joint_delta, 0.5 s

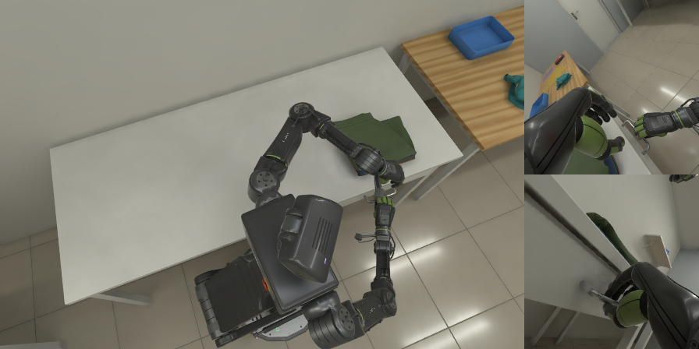R joints 43 8 -84 46 33 36 18, 545 113 713, 44 70 -57, 31 47 82, 8, tips 14 38 123, 20 58 124, 5 63 124, -12 60 120, -27 60 110. L joints 82 43 -72 120 56 -81 55, 479 96 987, 8 -1 -100, -94 34 -8, 34, tips 15 -22 124, 21 -71 125, 4 -71 125, -13 -72 122, -28 -74 110. Torso joints 374. Base. Camera -107 -155 2066, 16 40 -90, 91 -41 -2

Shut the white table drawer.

R496507504510499499496492t504523490i500491497m500494498r500500501l500500500 L500500500501500500501501t500500500i500500500m500500500r500500500l500500500 B500500501
